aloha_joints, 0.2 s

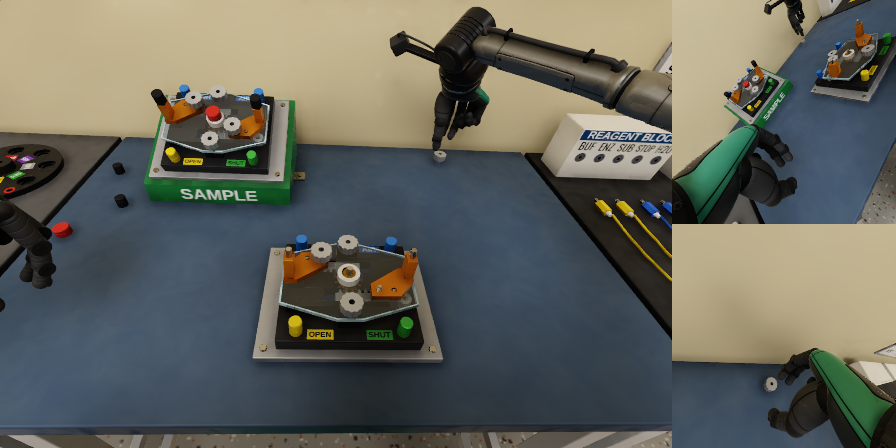R joints 109 48 -99 69 59 -77 75, 683 -398 70, 1 -1 -100, 65 -76 2, 42, tips 15 18 124, 24 75 125, 6 75 125, -10 40 66, -21 39 59. L joints 40 67 -11 133 82 -81 10, 428 205 109, 0 0 -100, -77 64 0, 21, tips 15 -28 125, 24 -65 126, 6 -64 126, -10 -40 66, -22 -39 60. Torso joints 181. Base. Head -16 32. Camera 175 -24 379, 69 -23 -69, -26 -96 6
[0.706, 1.176, -0.187, 2.326, 1.425, -1.422, 0.171, 0.22, 0.015, -0.028, 0.125, 0.024, -0.065, 0.126, 0.006, -0.064, 0.126, -0.010, -0.040, 0.066, -0.022, -0.039, 0.060, 1.909, 0.834, -1.720, 1.212, 1.035, -1.350, 1.308, 0.43, 0.015, 0.018, 0.124, 0.024, 0.075, 0.125, 0.006, 0.075, 0.125, -0.010, 0.040, 0.066, -0.021, 0.039, 0.059, 0.181, 0.000, 0.000, 0.000, -0.273, 0.557]

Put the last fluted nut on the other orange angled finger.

[0.705, 1.177, -0.184, 2.327, 1.428, -1.422, 0.171, 0.22, 0.015, -0.028, 0.125, 0.024, -0.065, 0.126, 0.006, -0.065, 0.126, -0.010, -0.040, 0.066, -0.021, -0.039, 0.060, 1.854, 0.753, -1.723, 1.038, 1.015, -1.315, 1.330, 0.43, 0.015, 0.019, 0.124, 0.023, 0.075, 0.125, 0.006, 0.075, 0.125, -0.010, 0.041, 0.066, -0.021, 0.039, 0.059, 0.181, 0.000, 0.000, 0.000, -0.275, 0.556]
